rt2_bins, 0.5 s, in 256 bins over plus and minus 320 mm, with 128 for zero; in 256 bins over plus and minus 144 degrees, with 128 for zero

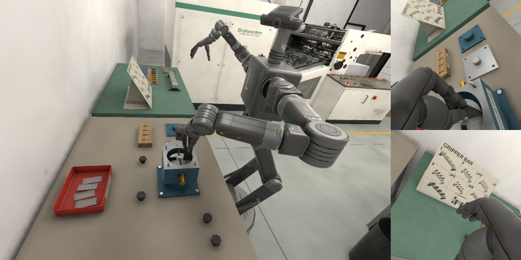R 331 -384 366, 0 0 -100, 100 0 0, 96, tips 15 -12 123, 21 106 124, 4 106 125, -13 107 122, -28 104 102. L 355 370 187, 4 -2 -100, -41 91 -4, 0, tips 15 -39 125, 24 -51 126, 6 -55 125, -10 -43 56, -22 -42 51. Base. Camera 373 945 641, -5 -84 -54, -99 -2 13

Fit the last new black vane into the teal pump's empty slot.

0 128 128 128 128 128 128 0 128 128 128 128 128 128 128 128 128 128 128 128 128 128 128 128 128 116 128 127 128 255 128 128 128 128 128 128 128 128 128 128 128 128 128 128 128 128 128 128
